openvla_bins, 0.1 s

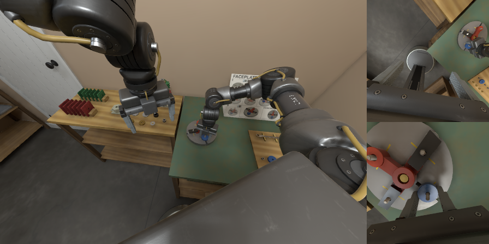R 134 91 757, 0 65 76, 92 30 -26, 44. L -93 1 377, 0 66 76, 92 -30 26, 110. Base. Camera 674, 0 -65 -76

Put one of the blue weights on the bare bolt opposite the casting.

128 128 128 128 128 128 79 128 128 128 128 128 128 255 128 128 128
